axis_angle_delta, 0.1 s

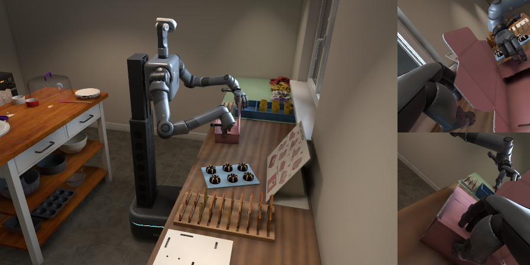R 457 -138 62, 1 27 -96, 1 96 27, 33, tips 17 23 123, 26 71 125, 6 74 125, -13 41 67. L 560 126 146, 20 -46 -87, -36 79 -50, 31, tips 17 -23 124, 26 -71 125, 6 -71 125, -15 -71 121. Base. Camera 449 -1839 891, -8 90 -44, 99 10 2

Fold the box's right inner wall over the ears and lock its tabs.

right position: 0.9 0.0 -0.6; rotation: -0.99 0.01 0.17 5.9; gripper: 3.2; thumb: -0.1 0.0 0.0; index: 0.0 0.2 0.0; middle: 0.0 -0.1 0.0; ring: 0.0 0.0 0.0
left position: 0.1 0.0 -0.1; gripper: 3.1; thumb: 0.0 0.0 0.0; index: 0.0 0.0 0.0; middle: 0.0 0.0 0.0; ring: 0.0 0.0 0.0
base: 0.0 0.0 0.0
